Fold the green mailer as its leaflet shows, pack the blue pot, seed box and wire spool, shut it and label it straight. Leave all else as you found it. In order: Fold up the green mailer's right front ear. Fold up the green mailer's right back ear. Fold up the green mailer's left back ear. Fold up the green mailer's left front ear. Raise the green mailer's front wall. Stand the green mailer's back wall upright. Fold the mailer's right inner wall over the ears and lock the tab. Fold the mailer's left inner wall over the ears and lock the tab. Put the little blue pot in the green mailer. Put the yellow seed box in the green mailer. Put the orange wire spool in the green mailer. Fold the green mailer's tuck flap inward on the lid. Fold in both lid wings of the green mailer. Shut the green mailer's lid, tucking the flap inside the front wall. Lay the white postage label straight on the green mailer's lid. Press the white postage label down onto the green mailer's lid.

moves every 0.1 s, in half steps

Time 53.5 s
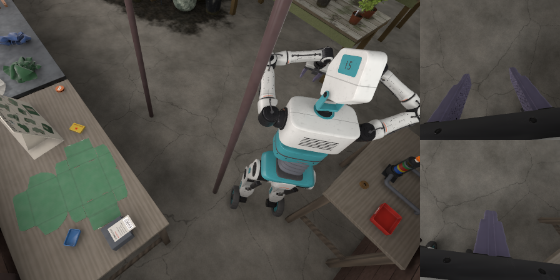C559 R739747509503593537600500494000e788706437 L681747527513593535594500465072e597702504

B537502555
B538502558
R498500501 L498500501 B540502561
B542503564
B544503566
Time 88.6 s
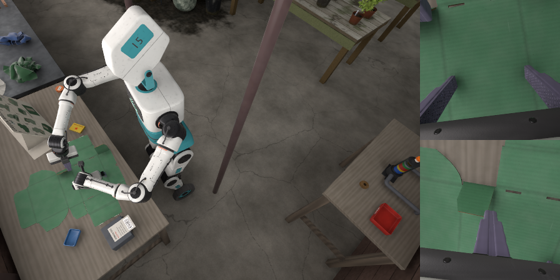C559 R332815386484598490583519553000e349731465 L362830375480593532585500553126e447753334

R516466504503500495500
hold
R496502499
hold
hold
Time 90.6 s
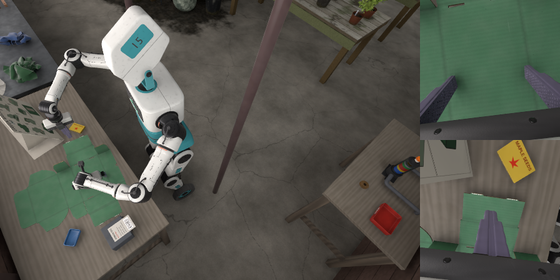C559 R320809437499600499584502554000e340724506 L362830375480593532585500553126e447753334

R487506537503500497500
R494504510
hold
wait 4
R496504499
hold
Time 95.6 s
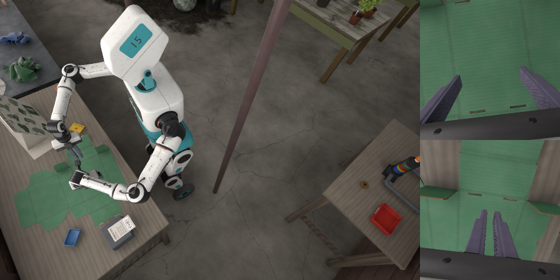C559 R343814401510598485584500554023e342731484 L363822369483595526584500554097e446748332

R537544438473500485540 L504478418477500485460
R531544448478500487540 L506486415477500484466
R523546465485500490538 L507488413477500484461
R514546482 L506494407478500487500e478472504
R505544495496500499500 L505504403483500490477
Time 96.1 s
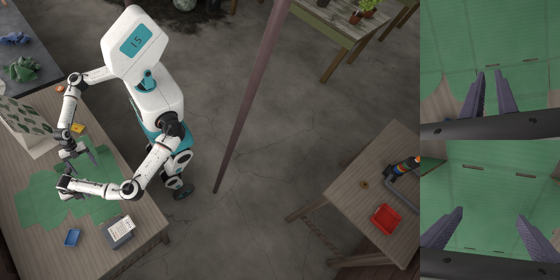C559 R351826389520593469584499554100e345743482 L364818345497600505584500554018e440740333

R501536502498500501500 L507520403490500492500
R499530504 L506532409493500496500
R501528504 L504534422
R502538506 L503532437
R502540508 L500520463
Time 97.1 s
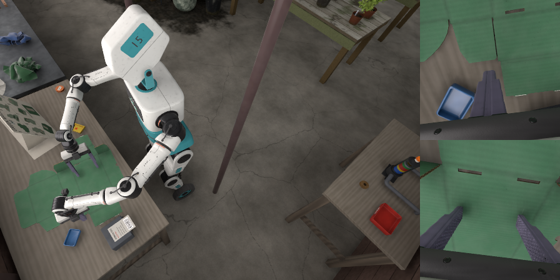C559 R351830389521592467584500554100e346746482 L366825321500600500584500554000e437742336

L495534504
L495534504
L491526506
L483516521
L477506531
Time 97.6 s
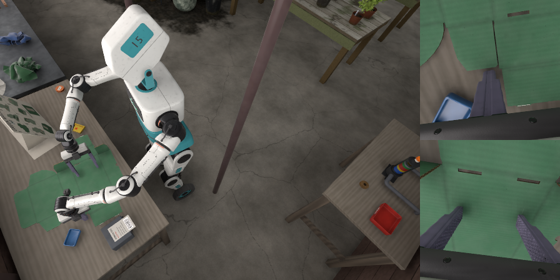C559 R351830389521592468584500554100e346746482 L364831323500600500584500554000e435745339

L480504526
L483502521
hold
L483498521
L485492521
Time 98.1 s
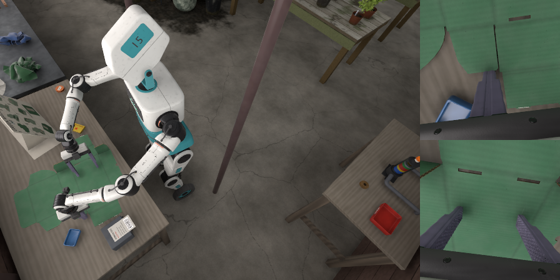C559 R351830389520592468584500554100e346746482 L364831324501600497584500555000e434745340

L485488521
L484484523
L484480523
L482472526e498480494
L481468528
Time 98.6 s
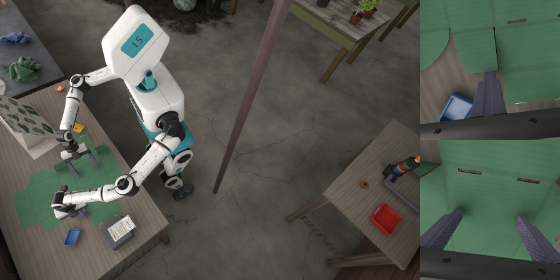C559 R351830389520592468584500554100e346746482 L363826324501600497584500555000e434742338

L477470535505500505500
L470474543502500506500
L463482554495502514500
L458490559489502522500
L458502559489500522500
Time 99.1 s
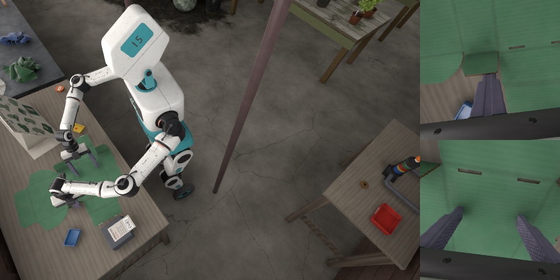C559 R351830389521592467584500554100e346746482 L357818335493600494584509554000e436739336

L460510557490500517500
L462528552494500510500
L467542546
L475550532
L483550521e482516524
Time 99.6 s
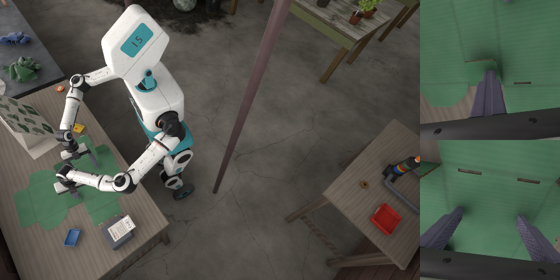C559 R351830389521592468584500554100e346746482 L347825350482598488582521553000e430744342

L492532508
L497506503502500499500
L510468514503500497500
L523434525505500495500
L541428507506500492500
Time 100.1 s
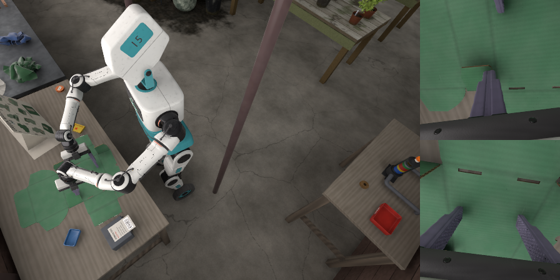C559 R351830389521592468584500554100e346746482 L349821354484598490582519553000e431741341

L559444480507500488500
L569472448510500485500
L573498426510500485500
L577510419508500485500e555490464
L578512421509500487500
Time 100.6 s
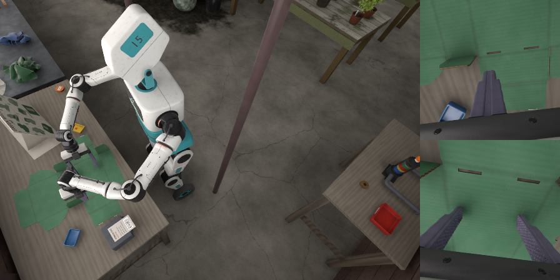C559 R351830389521592468584500554100e346746482 L366814343494600496584507554000e444737330

L579516426506500492500
L583524432503500495500
L583526434
L580532437
L567548449
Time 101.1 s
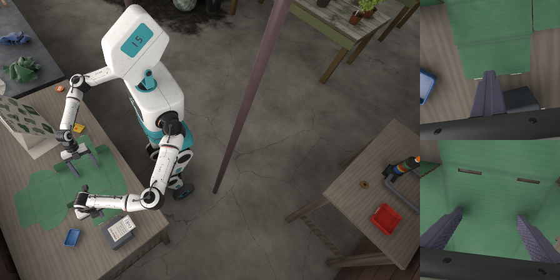C559 R351830389521592468584500554100e346746482 L391819322499600500584501554000e465738323

L548564464
L522562482e509514502
L500546500499500498500
L484524519
L477510531
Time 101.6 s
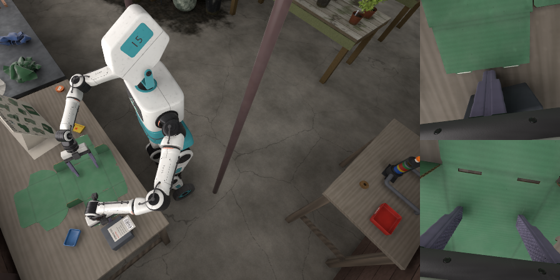C559 R351830389521592468584500554100e346746482 L397831319500600500584500554000e468741323

L482504524
L481502522
L483500521
L483498521
L483492521
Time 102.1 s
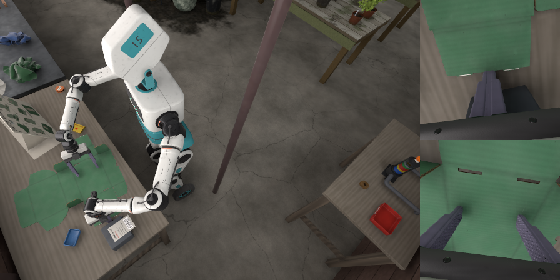C559 R351830389520593468584500554100e346746482 L397831320501600497584500555000e467741323

L481488522
L482482524
L480476524
L476468527
L477464529
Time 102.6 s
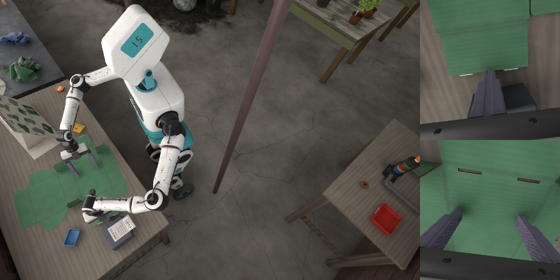C559 R351830390520592468584500554100e346746482 L396826321501600497584500555000e467739323

L483466521
L486472516
R504540505 L503476489
L524480466
L531490500
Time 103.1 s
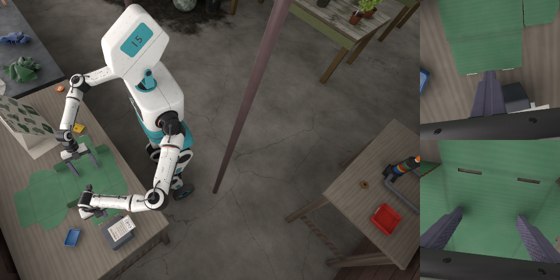C559 R351830390521592468584500554100e346746482 L395817323500600499584501554000e469736322

R504540505 L529500552e526490495
L527502578
L527504578
L530518571
L529532560
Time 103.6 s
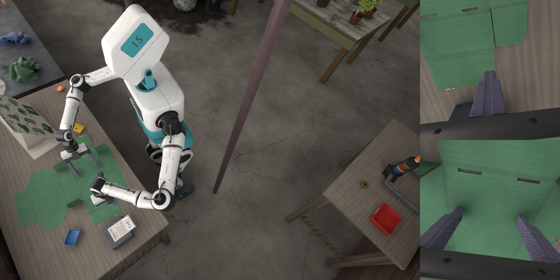C559 R351830390521592468584500554100e346746482 L404817341499600499584501554000e475736321

L522542544
L518546526
L508530512
L499512502
hold
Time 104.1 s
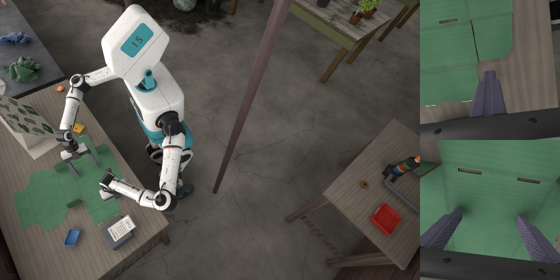C559 R351830390521592468584500554100e346746482 L408825348500600499584501554000e476739322

hold
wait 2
L496504495
L496506493
hold
hold
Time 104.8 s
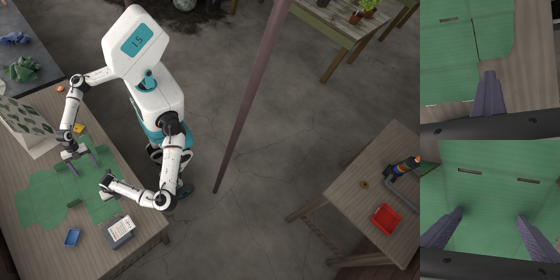C559 R351830390521592468584500554100e346746482 L408826347500600500584500554000e476739322

L491494474
L485484444
L476482421
L472484412
L467494410
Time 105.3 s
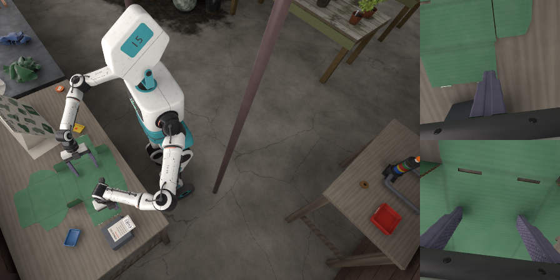C559 R351830390521592468584500554100e346746482 L404821332500600500584500554000e476737321

L464508413
L471534431e470506504
L480556456
L488554478
L491538498
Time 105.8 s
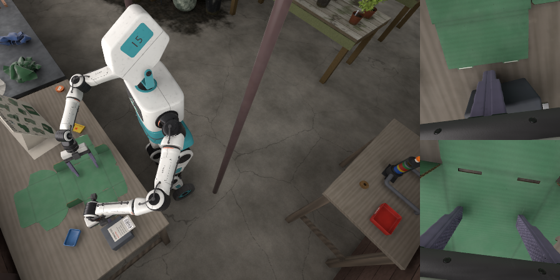C559 R351830390521592468584500554100e346746482 L398830317500600500584500554000e469740323

L483520521
L476508534
L479506529
hold
L483504521
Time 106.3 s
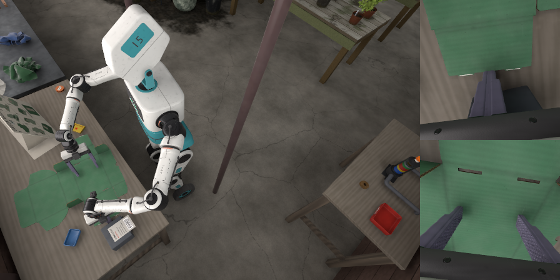C559 R351830390520593468584500554100e346746482 L396831319501600497584500555000e466741323

L483500521
L483496521
L482490524
L482482524
L480476526
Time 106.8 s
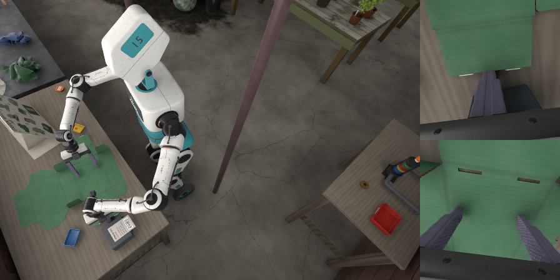C559 R351830390520593468584500554100e346746482 L396830319502600497584500555000e466740323

L479468529
L477464529
L473466537
L472474535
L492480508
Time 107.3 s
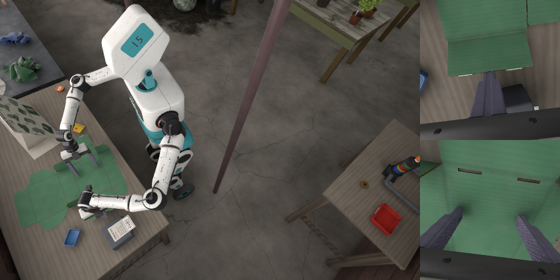C559 R351830390521592468584500554100e346746482 L393819324501600498584501554000e466737323

L516484481
L529490507e535486492
L531498552e529488494
L531502575
L529504575
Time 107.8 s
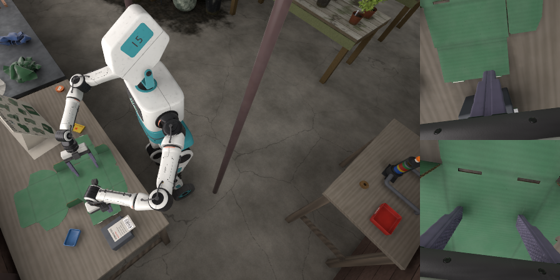C559 R351830390521592468584500554100e346746482 L400816333499600499584501554000e473735321

L530516571
L529532560
L522544544
L518546526
L508530512
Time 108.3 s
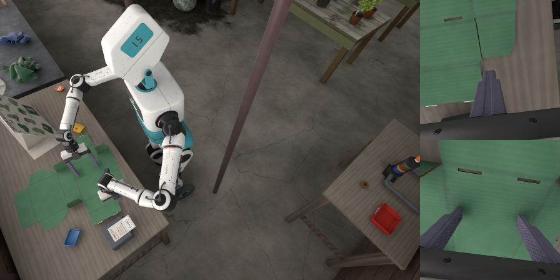C559 R351830390521592468584500554100e346746482 L408824347500600499584501554000e476739322

hold
hold
hold
L494520502
L493536504
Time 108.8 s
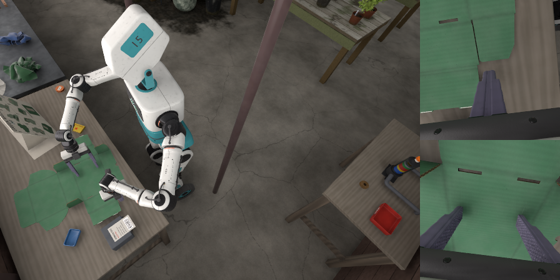C559 R351830390521592468584500554100e346746482 L408828348500600500584500554000e475740322

L493536506
L489524507
L483514521
L475508532
L477506529
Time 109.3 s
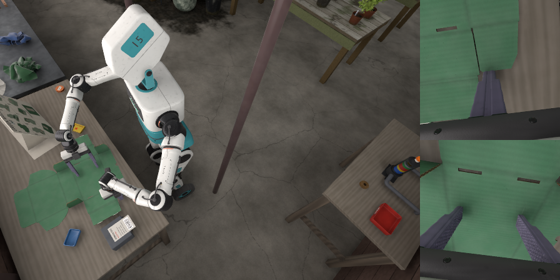C559 R351830390520593468584500554100e346746482 L406831351501600498584500555000e471743323

hold
L483504521
L483500521
L483496521
R507540502 L482488519
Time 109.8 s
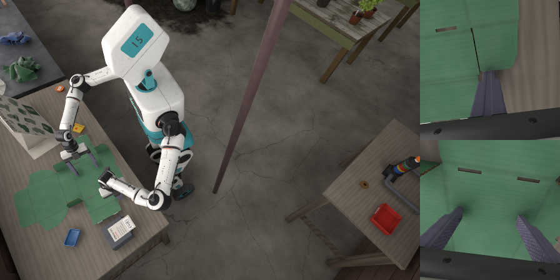C559 R350830390520593468584500554100e346746482 L406831352502600497584500555000e469743323

L482480519
L481476522
L481470522e497484497
L479466522
L475468532
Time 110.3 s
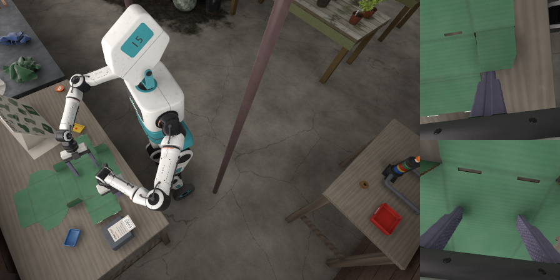C559 R350830390520593468584500555100e346746482 L404823354501600498584500555000e469740323

L468472542
L463482554
L458490559
L458502559
L460512557
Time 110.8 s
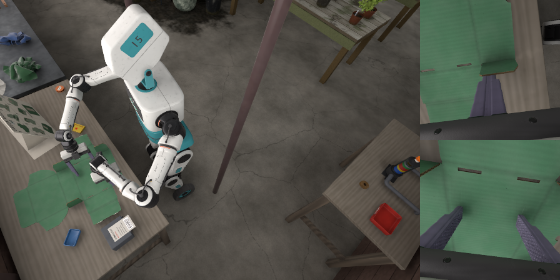C559 R350830390521593468584500555100e346746482 L394819369500600499584500554000e457741326

L464528551
L468542544
L475550532e468522521
L482548519
L490530509
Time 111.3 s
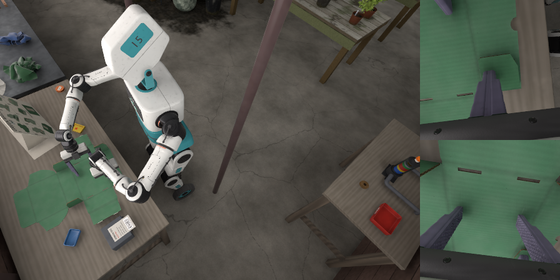C559 R350830390521593468584500554100e346746482 L388829378500600499584500554000e446747332

L492506500
L480478495
L467446492
L477434498
L500448506
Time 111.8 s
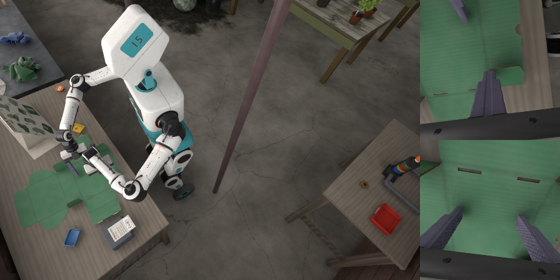C559 R350830390521593468584500554100e346746482 L384819378500600500584500554000e443743333

L534484518
L564518522
L587530507e552508478
L598528488
L582516482
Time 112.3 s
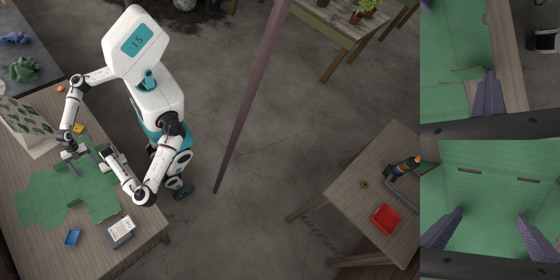C559 R350830390521593468584500554100e346746482 L404820380499600499584501554000e454743328

L564508485
L535504490
L509504494
hold
hold
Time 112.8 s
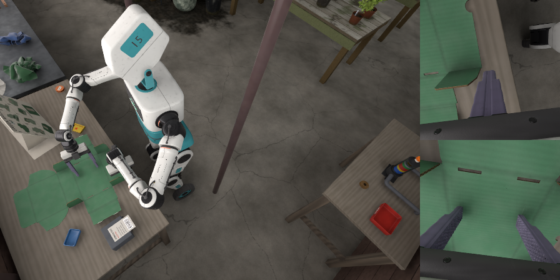C559 R350830390521593468584500554100e346746482 L410821379500600500584501554000e462743325

L498502499
hold
hold
L481500493
L465496487502498499500
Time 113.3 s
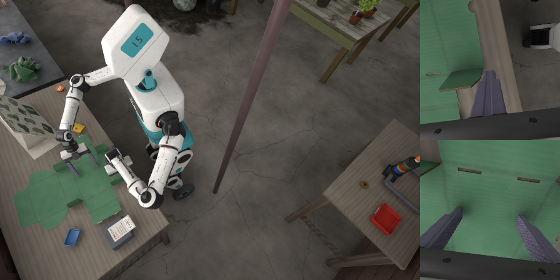C559 R350830390521593468584500554100e346746482 L408820378500600500584500554000e461743325

L462484483
L464474481
L457474472499498502500
L454476469
L452482468
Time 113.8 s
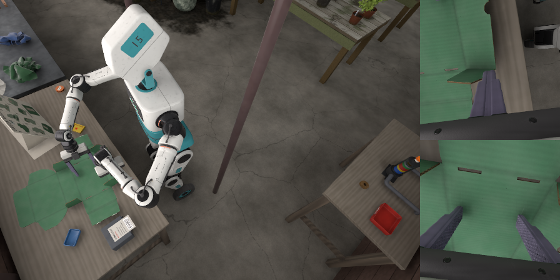C559 R350830390520592468585500553100e346746482 L401813374501600501583499555000e457740325

L452488468
L451496466
L451504466
L453514465
L456520467e479498508
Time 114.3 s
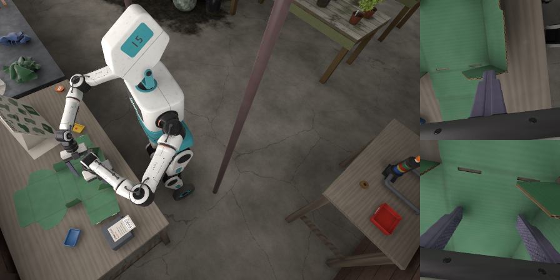C559 R350830390520592468585500553100e346746482 L388810366500600500583500555000e452738327

L463526473
L471528477
L476530482
L481530482
L489526491
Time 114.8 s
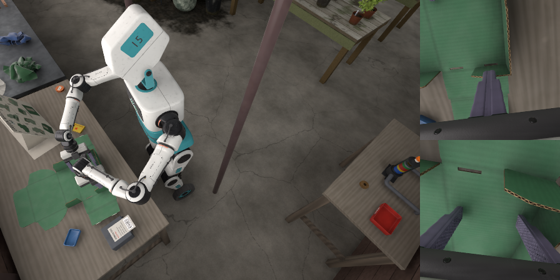C559 R350830390520592468585500553100e346746482 L381813361499600500583501555000e448738329

L496516493499500498513
L489484489
L476450480498500501534
L459454472497500505500
L447480465496500507540
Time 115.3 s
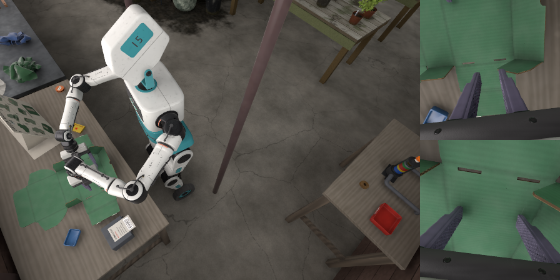C559 R350830390520592468585500553100e346746482 L374805357498600499583503556044e446735329

L441502460494500508534
L439510461494500510540
L439514461494500510534e480496512
L441518458494500510539
L436532457494500508500
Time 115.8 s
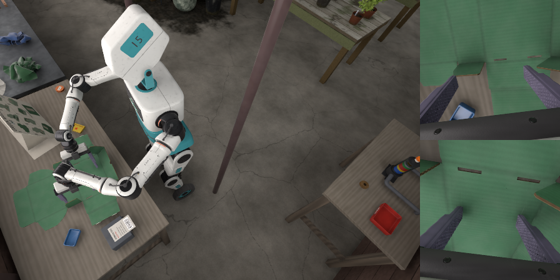C559 R350830390520592468585500553100e346746482 L358808346490599493583512555128e439735333

L439552459
L462570475
L490574492
L502550499
hold
